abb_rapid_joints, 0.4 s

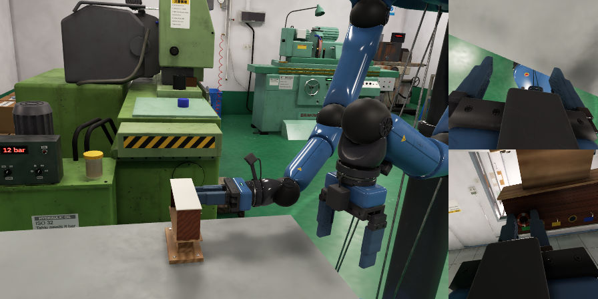R joints -26 26 44 -111 -45 -62, 724 -64 951, 96 -27 0, 27 96 0, 23. L joints 6 28 87 0 -115 -6, 585 269 979, 0 0 -100, 0 -100 0, 94. Torso joints 740. Camera 1055 667 1322, -45 -84 -30, -89 46 5
T_ROB_R: MoveAbsJ [-26.1,26.0,44.2,-110.8,-45.2,-61.6], vmax, fine, tool0;
T_ROB_R: g_MoveTo 23.2;
T_ROB_L: MoveAbsJ [6.1,28.3,86.5,0.0,-114.8,-6.1], vmax, fine, tool0;
T_ROB_L: g_MoveTo 94.0;
Set_torso [740.4];

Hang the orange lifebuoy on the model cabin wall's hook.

T_ROB_R: MoveAbsJ [-26.2,25.7,44.7,-110.6,-45.0,-61.9], vmax, fine, tool0;
T_ROB_R: g_MoveTo 44.2;
